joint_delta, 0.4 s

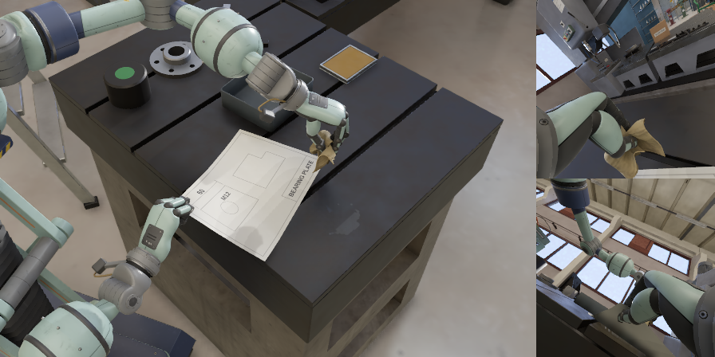R joints 47 21 -81 97 -153 -15 -157, 428 194 933, 15 89 -43, 8 43 90, 0, tips 15 40 126, 17 53 126, 6 44 66, -10 42 59. L joints 82 63 -86 92 47 -53 58, 671 416 971, 21 3 -98, -95 -25 -21, 2, tips 20 -31 124, 21 -50 125, 4 -45 124, -12 -44 120. Torso joints 398. Camera 823 -392 1810, -23 61 -76, 94 34 0

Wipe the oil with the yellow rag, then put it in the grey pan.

R499500500501500501499500t501511496i502489496m500500500r500499500 L511626525585565435482498t499467485i497522488m501508496r501502500
